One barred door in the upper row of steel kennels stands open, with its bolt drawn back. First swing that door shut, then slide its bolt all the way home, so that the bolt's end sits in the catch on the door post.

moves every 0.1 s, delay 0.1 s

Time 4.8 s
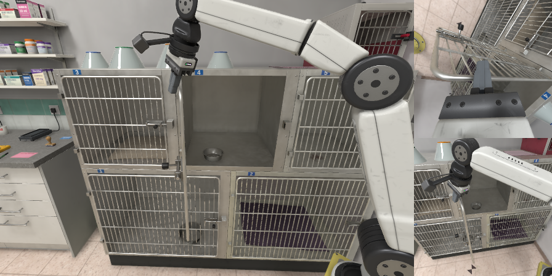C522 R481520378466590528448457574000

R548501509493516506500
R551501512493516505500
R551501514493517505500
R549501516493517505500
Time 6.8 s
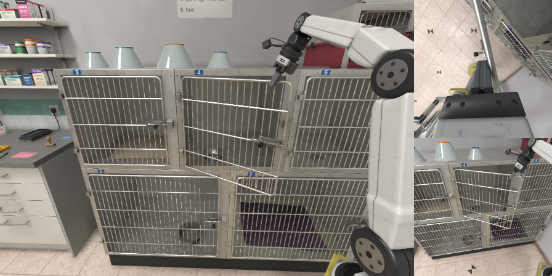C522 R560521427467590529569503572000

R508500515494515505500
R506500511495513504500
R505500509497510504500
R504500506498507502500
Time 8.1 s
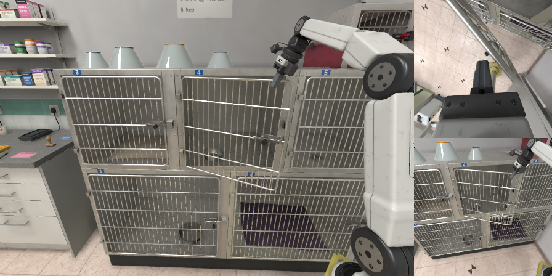C522 R561524427471591531590515541000

R494521486498518501540
R496525491498518501540
R498527496499517501540
R499528499499518501530
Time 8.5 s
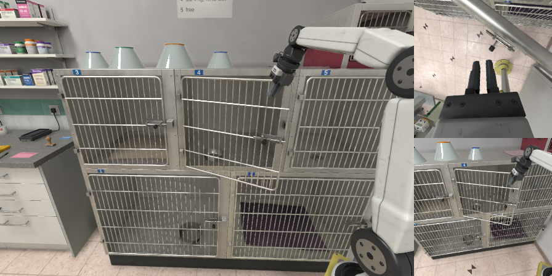C522 R558533422478591534597517516032

R499529500499518501500
R500532501500517501500
R501534502500517502500
R500538501500518502500
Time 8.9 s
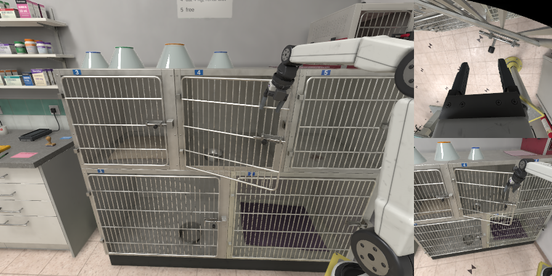C522 R558546423486591539598519490051

R500543500501518502500
R500546499501516502500
R499547499501514502500
R499543501501511501500
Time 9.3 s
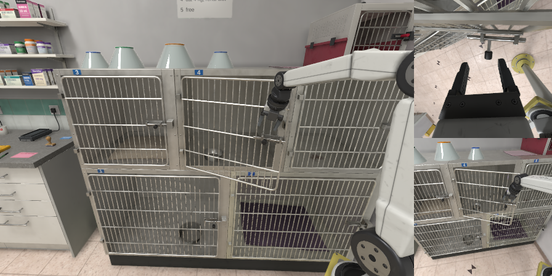C522 R558565423494591542592522467051

R500536503501508501500
R501526506501505501500
R502517507500503500500
R502509506500502500500
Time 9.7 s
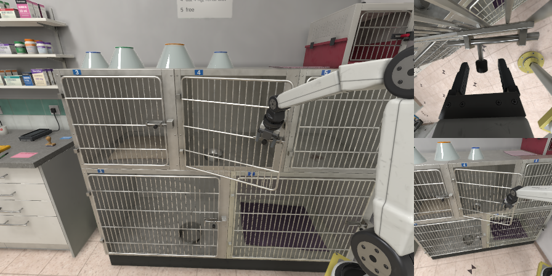C522 R558579424497590544587524457051

hold
R500500501
hold
R500500500500500500460
R500500500500500500460
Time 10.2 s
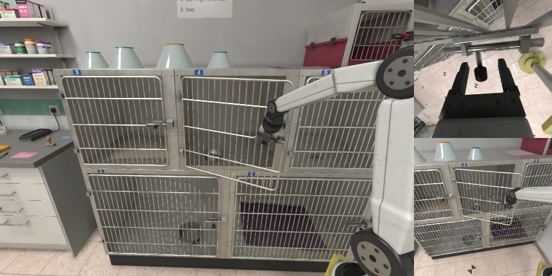C522 R559580425498590544587524456051

R500500500500500500460
hold
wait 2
R500500500500500500466
hold
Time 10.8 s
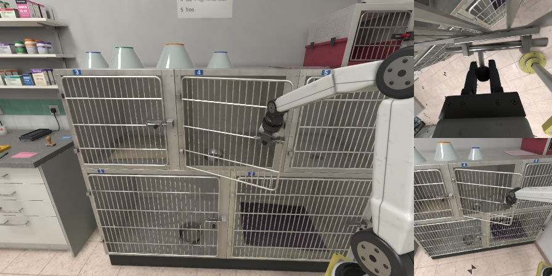C522 R558580426497590544587524456019

hold
R503501504500499500500
R507501512500496500500
R513501524500493500500
R518501534500490500500
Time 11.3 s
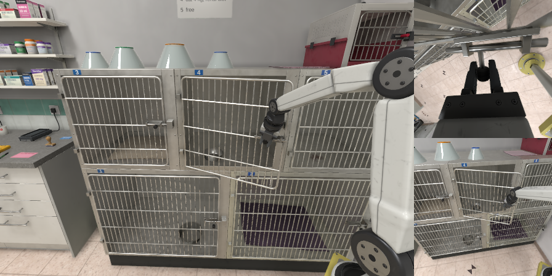C522 R561580431495590544589524461019

R520501543500488500500
R521501549500487500500
R518501549500487500500
R515501546500488500500
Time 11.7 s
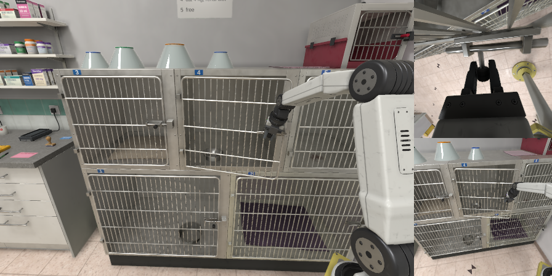C522 R570580450487590542595524479019

R511501539500489500500
R508501532500491500500
R505501525500494500500
R503501519501496500500
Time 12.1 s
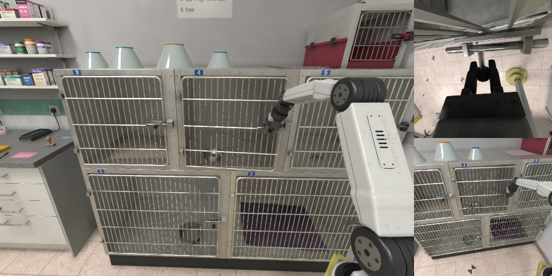C522 R574580464481590539597524492019

R502501513500497500500
R501501509500498500500
R501501507500499500500
R501501506500499500500
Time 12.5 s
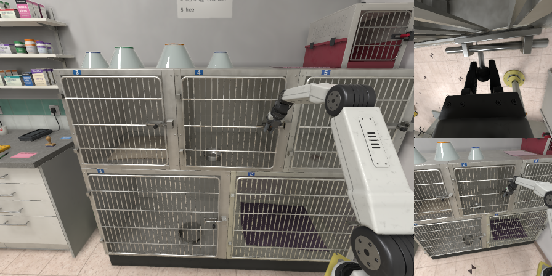C522 R575580468480590539597524496019

R500501505
R500501504500499500500
R500501504
R500501504
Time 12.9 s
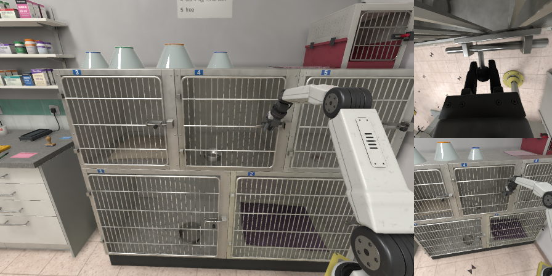C522 R575580470479590539597524497019

hold
R500501501500500500500
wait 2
R506501501
R512501501
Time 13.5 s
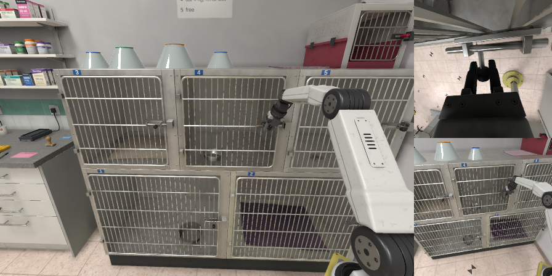C522 R575580470479590538597524498019

R519501501
R521501501
R522501501
R520501501
